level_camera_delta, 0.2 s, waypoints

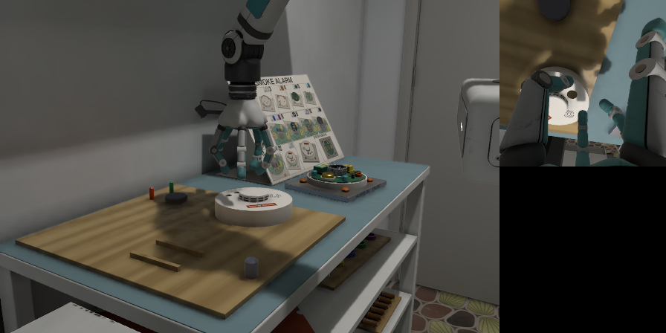R -14 236 975, 0 100 1, 95 -1 30, 59, tips 0 -37 147, 111 -36 131, 22 31 146, -22 30 146, -112 -37 130. Base. Camera 326, 0 23 97, 100 0 0

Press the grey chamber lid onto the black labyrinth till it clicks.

R445501495499505500501t500500500i503499497m500500500r500500500l500500500 B500500500
